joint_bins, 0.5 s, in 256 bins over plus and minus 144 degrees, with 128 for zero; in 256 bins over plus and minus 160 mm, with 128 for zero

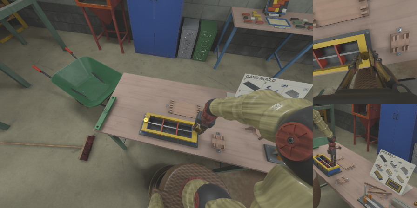R joints -7 -10 39 119 0 32 -169, 390 44 115, 0 0 -100, -8 -100 0, 27. Torso joints 254. Base. Camera 42 213 871, 51 16 -85, 30 -95 0

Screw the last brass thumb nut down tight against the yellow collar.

128 129 129 128 128 126 128 34 129 128 128 128
